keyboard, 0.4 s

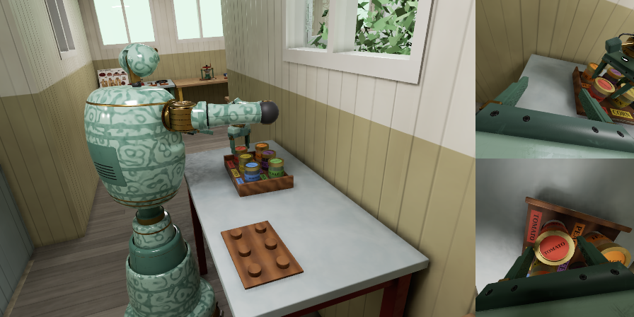R -20 552 1402, 1 100 -1, 74 0 67, 84. L -184 492 1556, 91 34 23, 24 -1 -97, 100. Base. Camera 662, -2 40 92, 100 6 0

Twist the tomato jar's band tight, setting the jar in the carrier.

R> r11 s1
